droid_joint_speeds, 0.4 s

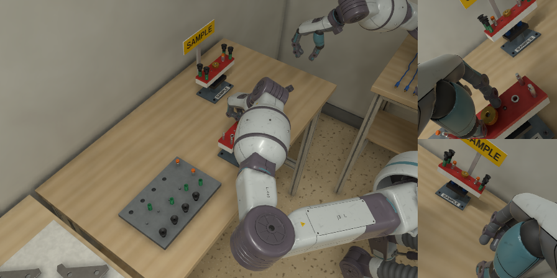R joints 132 47 -68 118 74 -94 59, 691 -115 239, 0 0 -100, 99 15 0, 28, tips 21 34 153, 34 82 155, 9 82 154. L joints -22 114 71 126 74 -71 61, 676 259 149, 1 0 -100, -100 3 -1, 2, tips 1 -42 153, 42 -74 155, 9 -55 88. Torso joints 284. Camera 92 997 1123, 47 -47 -75, -71 -71 0

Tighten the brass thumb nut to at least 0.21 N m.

[0.00, 0.00, 0.00, 0.00, 0.00, 0.00, 0.00, 0.76, 0.000, 0.000, 0.000, 0.000, 0.000, 0.000, 0.000, 0.000, 0.000, 0.00, 0.00, 0.00, 0.00, 0.00, 0.00, 0.00, 0.85, 0.049, 0.020, -0.001, -0.046, -0.018, -0.001, 0.000, 0.000, 0.000, 0.000]
